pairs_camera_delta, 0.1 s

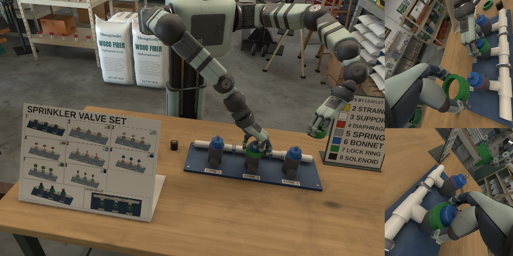R 220 75 971, -6 81 58, 94 24 -24, 60, tips 13 3 105, 20 75 105, 5 76 105, -9 34 55. L 404 6 893, -5 82 58, 76 -35 55, 54, tips 13 -6 105, 20 -73 105, 5 -72 105, -8 -35 51. Base. Camera 707, 4 -81 -58

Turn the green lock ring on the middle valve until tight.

R: position x=-1 y=+0 z=+0 rotation rx=+0.5 ry=-2.9 rz=-2.4 grip=-7 thumb thumb_x=+0 thumb_y=+2 thumb_z=+0 index index_x=+0 index_y=-4 index_z=+0 middle middle_x=+0 middle_y=-5 middle_z=+0 ring ring_x=+0 ring_y=+0 ring_z=+0 | L: position x=+0 y=+0 z=+0 grip=-15 thumb thumb_x=+0 thumb_y=-5 thumb_z=+0 index index_x=-1 index_y=+2 index_z=+0 middle middle_x=+1 middle_y=+5 middle_z=-1 ring ring_x=+0 ring_y=+0 ring_z=+0 | base forward=+0 left=+0 turn_left=+0.0
